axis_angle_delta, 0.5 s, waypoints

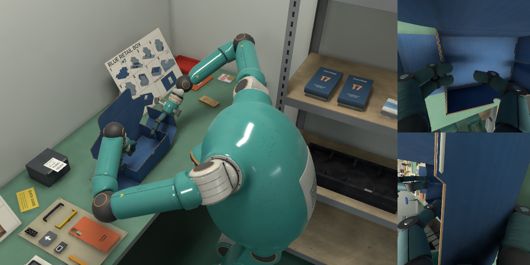R 434 -213 85, 31 64 -70, 6 -75 -66, 86, tips 0 -49 145, 12 56 146, -12 52 146. L 486 -32 71, 10 -38 -92, -25 -91 34, 33, tips 0 25 130, 12 -26 131, -12 -24 131. Base. Camera -188 1023 1201, 26 -73 -63, -95 -33 -1

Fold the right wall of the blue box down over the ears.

right position: 0.2 0.9 0.2; rotation: 0.57 -0.76 0.32 1.1; gripper: 7.3; thumb: 0.0 0.0 0.0; index: 0.0 -2.0 0.1; middle: 0.0 -0.8 0.1
left position: -0.1 -0.1 -1.5; rotation: -0.67 0.74 -0.11 1.6; gripper: 3.8; thumb: 0.0 0.1 0.0; index: 0.0 -0.6 0.6; middle: 0.0 -0.4 0.3
base: 0.0 0.0 0.0
